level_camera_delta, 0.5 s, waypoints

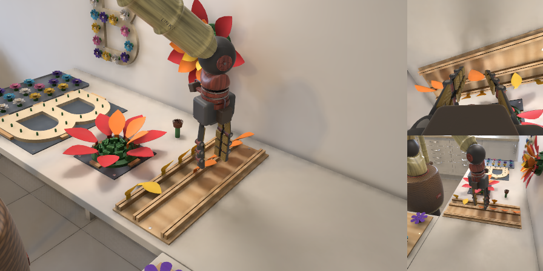R 53 555 834, 3 100 9, -78 8 -62, 54. Base. Camera 647, 3 51 86, 100 -6 0

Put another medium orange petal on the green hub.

R496525504499500500500 B500500500
